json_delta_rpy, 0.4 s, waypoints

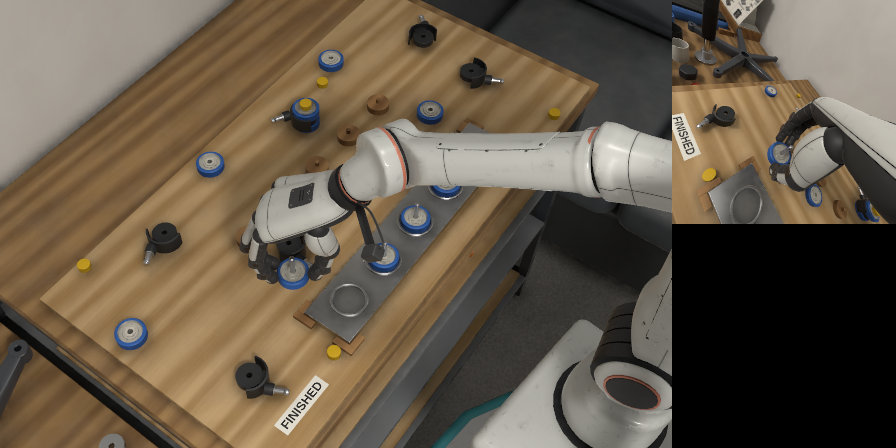R 528 204 106, 2 0 -100, 79 62 1, 42, tips 21 35 176, 34 98 178, 9 99 178, -14 60 80, -31 60 73. Base. Camera 5 650 1190, 40 -41 -82, -72 -69 -1

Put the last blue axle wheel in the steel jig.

{"arm": {"position": {"x": -39.9, "y": -52.1, "z": -19.2}, "rotation": {"roll": -0.2, "pitch": 0.7, "yaw": 8.9}, "grip": 0.20, "thumb": {"thumb_x": 1.0, "thumb_y": 14.4, "thumb_z": -3.3}, "index": {"index_x": -1.1, "index_y": -7.9, "index_z": -1.5}, "middle": {"middle_x": -0.1, "middle_y": -6.8, "middle_z": -2.3}, "ring": {"ring_x": -0.3, "ring_y": 0.4, "ring_z": -0.1}, "little": {"little_x": 0.6, "little_y": -0.1, "little_z": -0.2}}}
